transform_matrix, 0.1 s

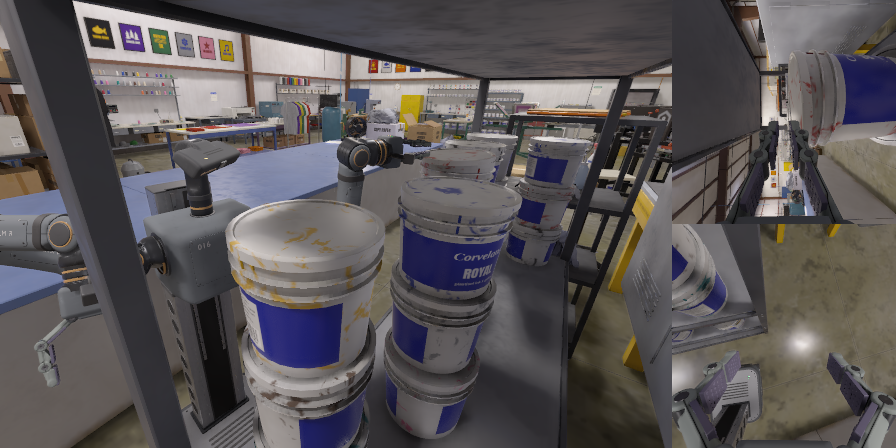R 386 -332 1134, 43 -16 -89, -11 -99 12, 106. L 493 451 1422, 28 96 -1, -1 -1 -100, 14. Camera 922 -334 1557, -64 66 -39, 72 70 1
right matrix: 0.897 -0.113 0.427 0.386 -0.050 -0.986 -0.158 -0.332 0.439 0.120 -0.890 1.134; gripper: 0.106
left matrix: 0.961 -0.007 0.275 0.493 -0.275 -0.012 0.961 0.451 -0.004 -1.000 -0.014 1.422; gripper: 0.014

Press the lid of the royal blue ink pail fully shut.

right matrix: 0.897 -0.113 0.428 0.386 -0.049 -0.986 -0.157 -0.332 0.440 0.120 -0.890 1.134
left matrix: 0.924 -0.043 0.379 0.500 -0.381 -0.035 0.924 0.436 -0.026 -0.998 -0.048 1.456; gripper: 0.000
